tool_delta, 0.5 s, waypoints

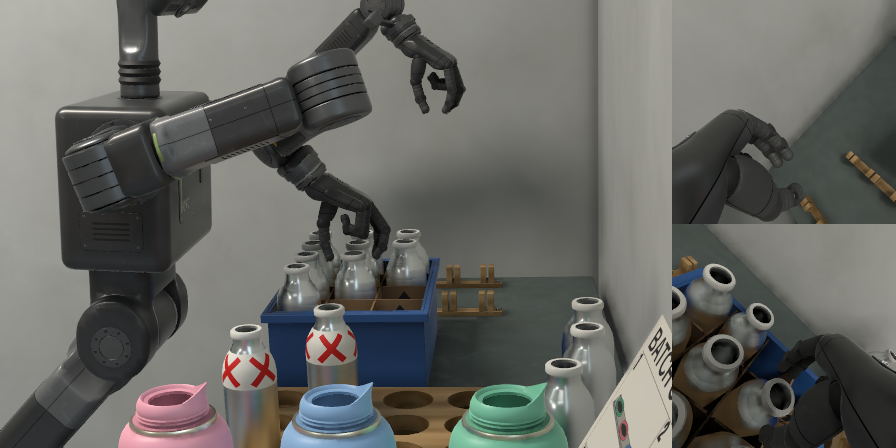R 5 423 1763, 3 100 -2, 100 -3 0, 61, tips 14 9 124, 23 85 126, 6 85 126, -10 41 61, -21 40 55. L 178 231 2109, 0 100 0, -92 0 39, 26, tips 15 -27 124, 21 -68 126, 4 -67 125, -9 -33 67, -20 -33 62. Base. Camera 1384, -1 21 98, 100 5 0

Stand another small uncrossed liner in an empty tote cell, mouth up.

R437561459501500506503t501498500i501501500m500501500r500500503l500500503 L501500499500500500499t501499499i500500500m500501499r499500501l500500500 B500500500
